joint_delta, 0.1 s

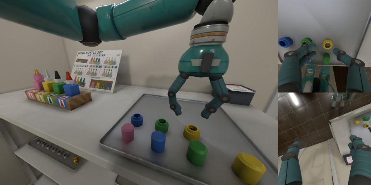R joints -16 141 45 87 -44 97 117, 398 -317 367, 0 0 -100, 0 100 0, 126, tips 0 -75 146, 12 74 147, -12 74 147. L joints 84 46 -63 107 -95 96 5, 425 85 84, 0 0 -100, 31 -95 0, 44, tips 0 31 145, 12 -30 146, -12 -30 146. Torso joints 473. Base. Head 39 20. Camera 180 58 206, 73 59 -34, 63 -78 0

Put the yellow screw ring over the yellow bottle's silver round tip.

Ri500500500m500500500 L497480491486484490508501t500500500i500500500m500500500 B500500500
